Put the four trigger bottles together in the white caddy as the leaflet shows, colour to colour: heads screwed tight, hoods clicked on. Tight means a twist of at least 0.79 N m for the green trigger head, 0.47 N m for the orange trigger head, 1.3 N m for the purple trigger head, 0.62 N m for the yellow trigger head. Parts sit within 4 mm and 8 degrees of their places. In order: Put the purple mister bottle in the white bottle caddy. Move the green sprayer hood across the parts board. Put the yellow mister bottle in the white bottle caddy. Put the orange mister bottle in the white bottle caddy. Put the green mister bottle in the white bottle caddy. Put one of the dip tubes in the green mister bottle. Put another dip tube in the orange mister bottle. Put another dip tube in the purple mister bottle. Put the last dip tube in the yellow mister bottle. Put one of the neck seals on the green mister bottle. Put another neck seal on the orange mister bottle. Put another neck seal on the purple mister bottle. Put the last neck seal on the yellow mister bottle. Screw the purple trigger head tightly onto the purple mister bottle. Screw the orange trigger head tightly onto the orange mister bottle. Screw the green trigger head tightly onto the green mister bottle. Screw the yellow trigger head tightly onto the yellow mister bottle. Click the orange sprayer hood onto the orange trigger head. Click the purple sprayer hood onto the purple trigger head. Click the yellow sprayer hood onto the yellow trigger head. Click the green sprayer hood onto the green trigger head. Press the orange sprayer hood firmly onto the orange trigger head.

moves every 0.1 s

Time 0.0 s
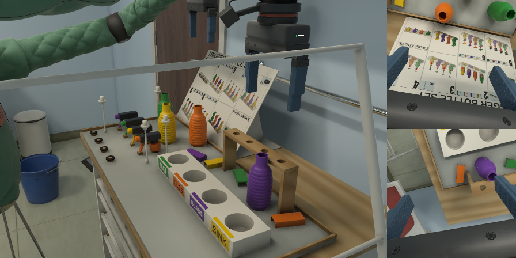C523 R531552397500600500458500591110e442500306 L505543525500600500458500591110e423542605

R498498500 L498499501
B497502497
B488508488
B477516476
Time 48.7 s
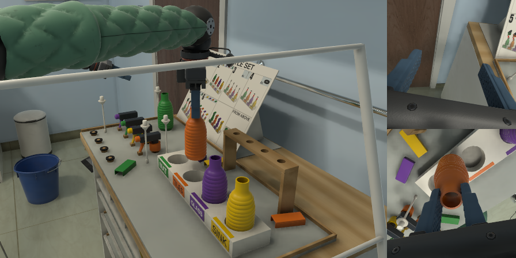C523 R499581455500600500500500400026e422522356 L432593613589541521523500403078e274565666

R498503456
R499512472499500500500
R499514488
R499508496
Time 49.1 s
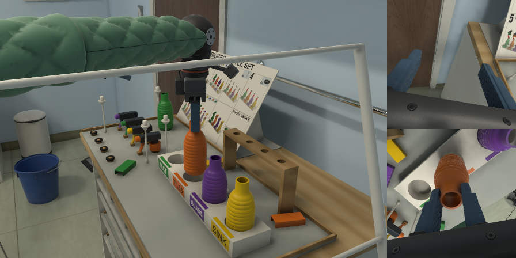C523 R499585445500600499500499400026e419525347 L432593613589541521523500403078e274565666

hold
hold
hold
hold
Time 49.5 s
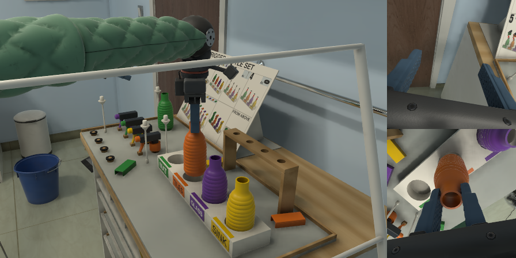C523 R498585445500600499500499400026e418526346 L432593613589541521523500403078e274565666

R499508499
R498517499
R498522499
R499520499501500500500e505509504
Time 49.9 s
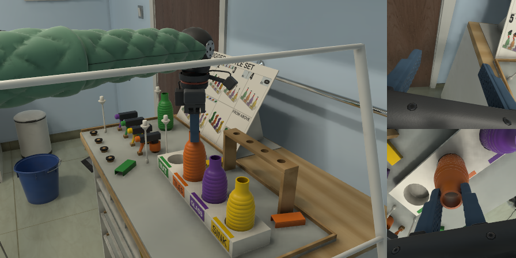C523 R498592445500600499500499400026e419528346 L432593613589541521523500403078e274565666

R499516499
R499511499
R499505499
hold
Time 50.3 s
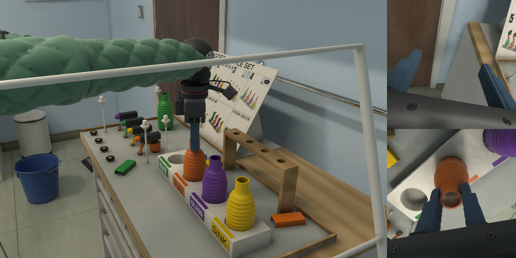C523 R498597445500600500500500400026e420530346 L432593613589541521523500403078e274565666

R499499499
hold
R499499498500500500520
hold
R499498499
hold
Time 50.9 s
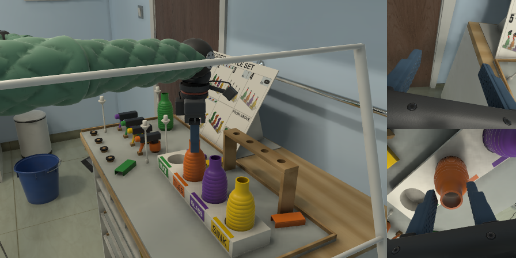C523 R498597445500600500500500400046e420530346 L432593613589541521523500403078e274565666

R499496499
R499487499
R498477503
R493475519
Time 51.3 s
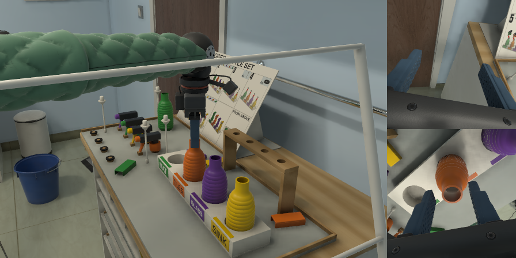C523 R498592446500600500500500400046e419528346 L432593613589541521523500403078e274565666

R489481538
R486487550e516491539
R485492553e516492541
R485494553e516494543
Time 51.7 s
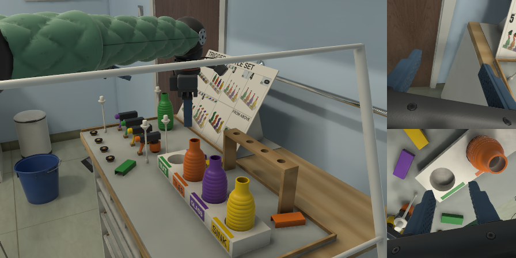C523 R493587465500600500500500400046e424524359 L432593614589541521523500403078e274565666

R485495553e515497544
R485495552e514498545
R484495553e513499546
R485495553e512499548
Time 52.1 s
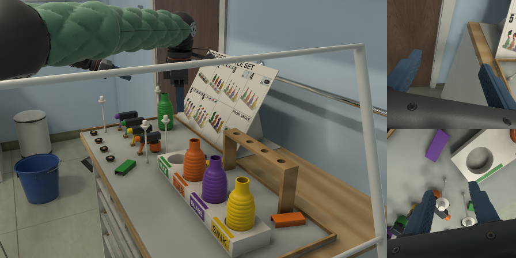C523 R488585488500600500500500400046e429521376 L432593613589541521523500403078e274565666

R485496553e511500549
R485495554e509500551
R484495554e508501552
R485495553e506503552
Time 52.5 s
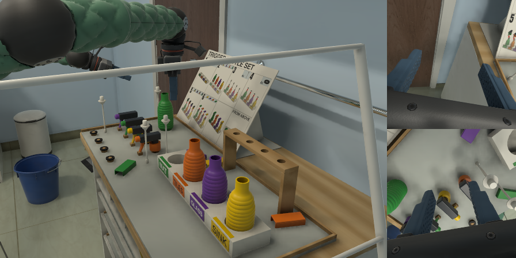C523 R482584511500600500500500400046e433519394 L432593614589541521523500403078e275565666

R484494554e504502555
R484495554e502503555
R485496553e500504555
R485499553
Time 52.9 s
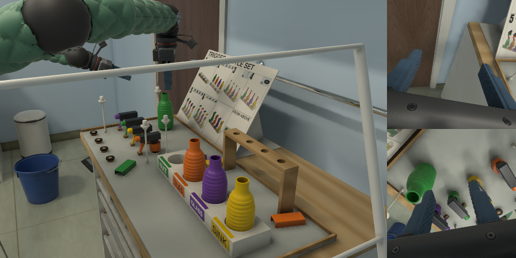C523 R477583534500600500500500400046e433518415 L432593614589541521523500403078e275565666

R486502550501500500500
R489509536
R494515517
R498511504
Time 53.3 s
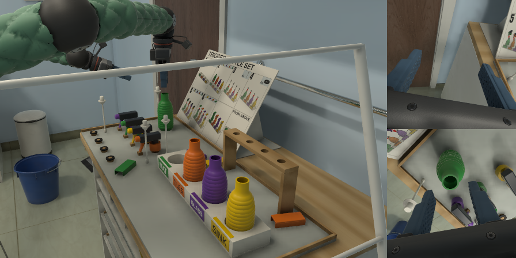C523 R473587551500600500500500400046e433521429 L432593614589541521523500403078e275565666

R499503499
hold
hold
hold
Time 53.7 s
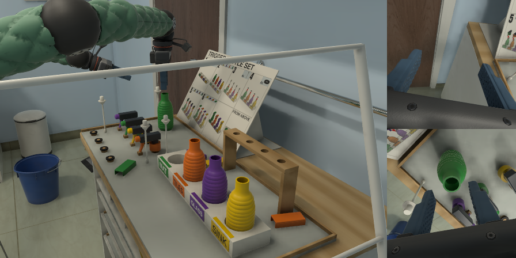C523 R473588551500600500500500400046e433522430 L432593613589541521523500403078e275565666

hold
R500509499
R500519498
R500524498500500499500
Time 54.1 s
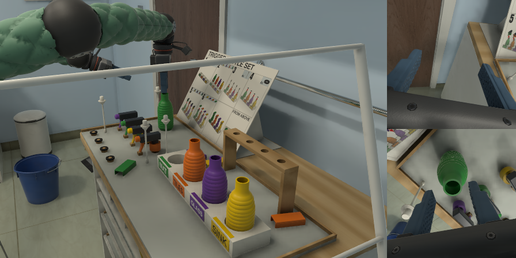C523 R473592551500600500500500400046e434524430 L432593613589541521523500403078e275565666

R499521498
R498511499
R499502499
hold
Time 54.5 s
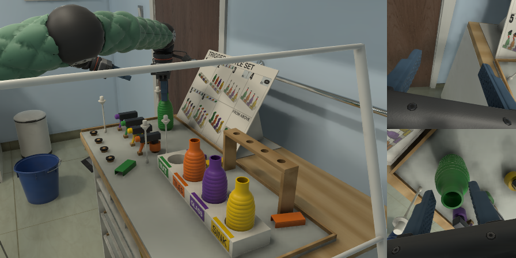C523 R473598551501600500500500400046e435527430 L432593613589541521523500403078e275565666

hold
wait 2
R499499499500500500460
R499499499500500500460
R499498498500500500460
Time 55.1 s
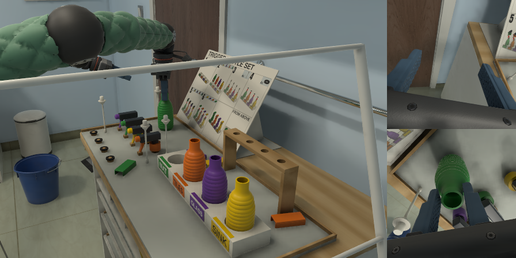C523 R473598551500600500500500400026e435527430 L432593613589541521523500403078e275565666

R499498498500500500469
hold
hold
R499491499
R499479499
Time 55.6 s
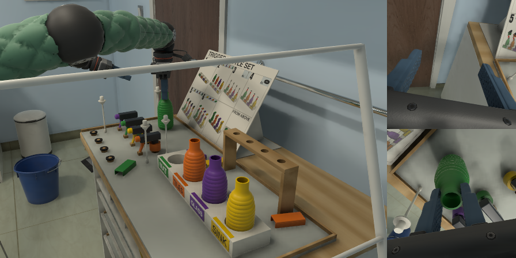C523 R473596551500600500500500400026e435526430 L432593613589541521523500403078e275565666

R499465495
R500455488
R503452478
R505454468
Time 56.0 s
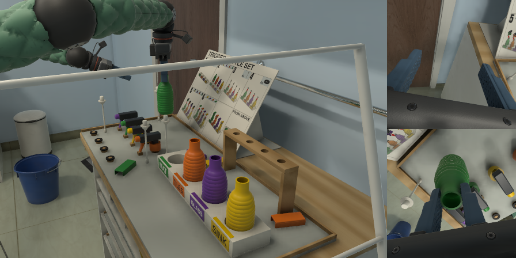C523 R474579545501600500500500400026e433518425 L432593613589541521523500403078e275565666

R506464460e497486474
R508471453e498488468
R509478450
R509481449
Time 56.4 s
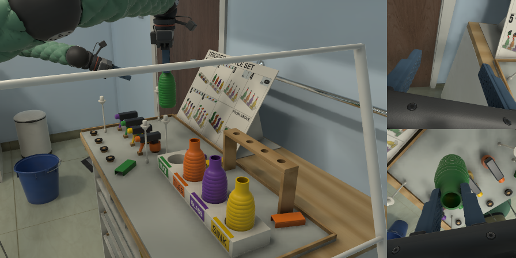C523 R477568525501600500500500400026e431512408 L432593613589541521523500403078e275565666

R509483449
R509483448
R508483448
R508483447
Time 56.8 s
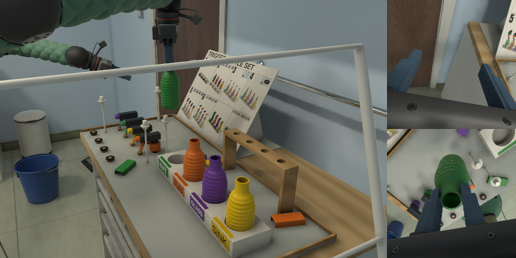C523 R481561504501600500500500400026e429510390 L432593613589541521523500403078e275565666

R508483447e493499466
R509484448e492499468
R509490447e492503467
R509499448e493508467
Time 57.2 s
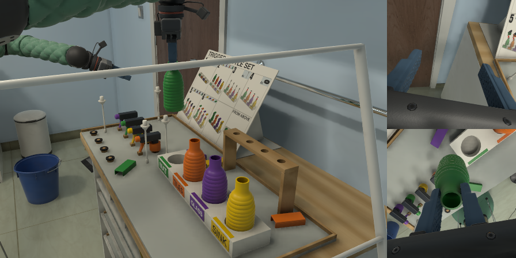C523 R485557482501600500500500400026e424509373 L432593613589541521523500403078e274565666

R508515455
R506532465
R503545478
R500549490
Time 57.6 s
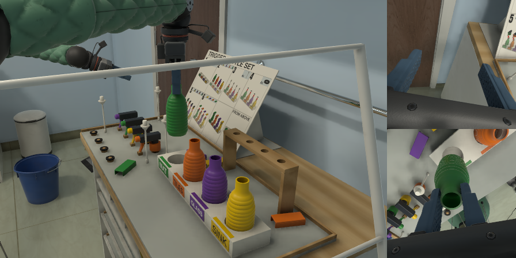C523 R487572469500600500500500400026e422516361 L432593613589541521523500403078e274565666

R499545497
R499536499e508516504
R499521499
hold
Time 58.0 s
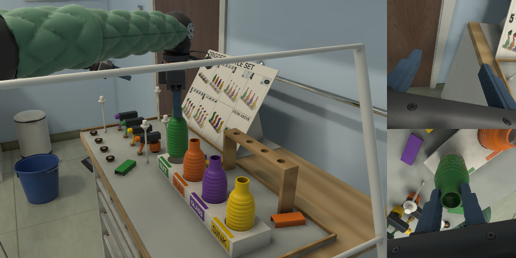C523 R487585469500600500500500400026e424522359 L432593613589541521523500403078e274565666

R498501498
hold
hold
R500508499
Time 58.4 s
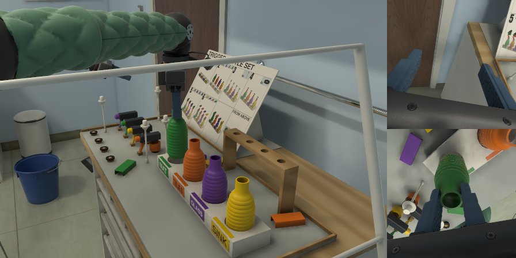C523 R487585469500600500500500400026e424523359 L432593613589541521523500403078e274565666

R500516499
R500522499
R499520499
R498517499
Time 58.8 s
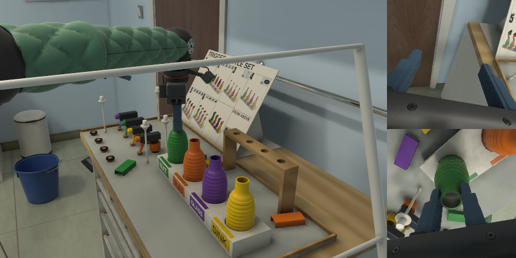C523 R487595469500600500500500400026e425527359 L432593613589541521523500403078e274565666

R499510499
R499504499
hold
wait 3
R499498499500500500519
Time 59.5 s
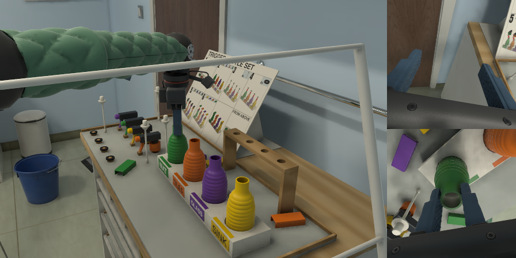C523 R487597469500600500500500400026e426528359 L432593613589541521523500403078e274565666

hold
hold
hold
R499497499
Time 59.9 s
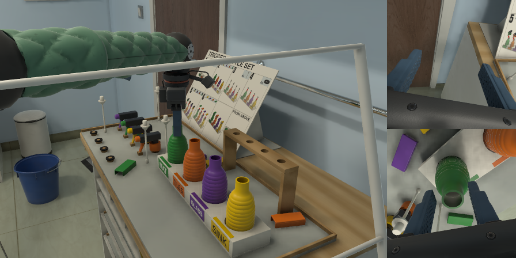C523 R487597469500600500500500400045e426528359 L432593613589541521523500403078e274565666

R499489499
R499480500
R495475509
R489476519e504488521
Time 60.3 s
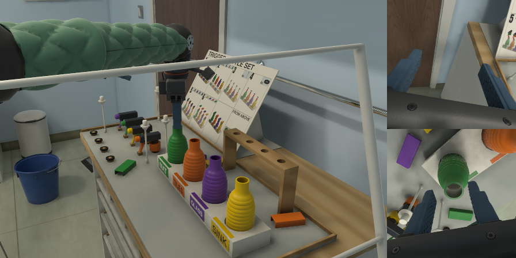C523 R487590471500600500500500400045e425526360 L432593613589541521523500403078e274565666

R484479531e507488529
R482483538e508490533
R481490540
R481497536
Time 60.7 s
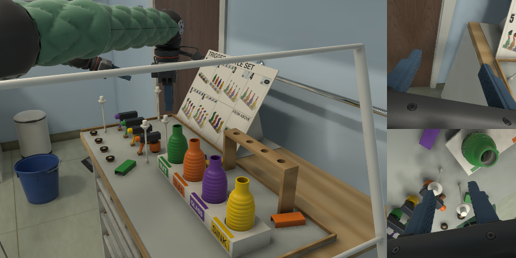C523 R480584486500600500500500400045e427520371 L432593614589541521523500403078e274565666

R487506522
R494513509
R498510500
R499503499
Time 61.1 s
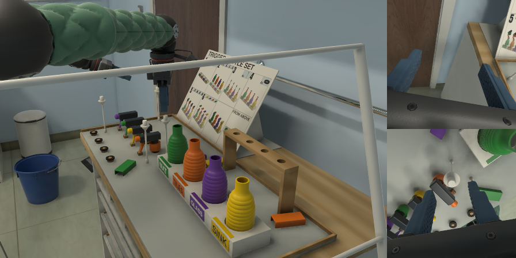C523 R477588492500600500500500400045e429522375 L432593613589541521523500403078e275565666

hold
hold
hold
hold
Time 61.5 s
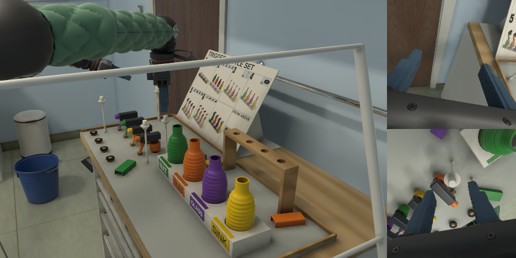C523 R477588493500600500500500400045e429522375 L432593614589541521523500403078e274565666

R500507498500500501490
R500516497
R500520498
R500516498
